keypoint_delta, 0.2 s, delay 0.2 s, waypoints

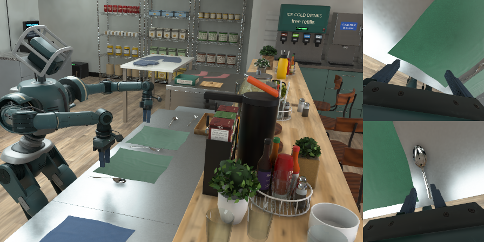R -304 665 1360, 0 100 0, -29 0 -96, 34. L -185 682 1999, 0 96 -28, 27 -27 -92, 110. Base. Camera 749, 1 32 95, 100 -4 0

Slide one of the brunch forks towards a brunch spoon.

R501499500500500500500500500 L519521403466495491498501497 B500500500
